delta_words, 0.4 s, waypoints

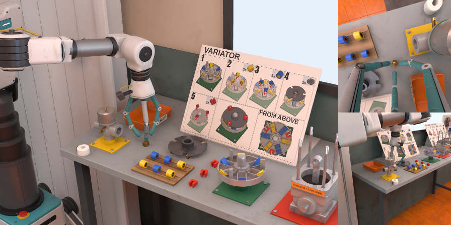R -122 911 1577, 0 100 0, -18 0 98, 30, tips 0 -21 199, 18 11 199, -19 11 199. Camera 952, -2 47 88, 100 5 0

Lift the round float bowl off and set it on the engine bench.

R left 12 up 99 away 2 tipaway 0 open 40t500480500i517509500m483509500
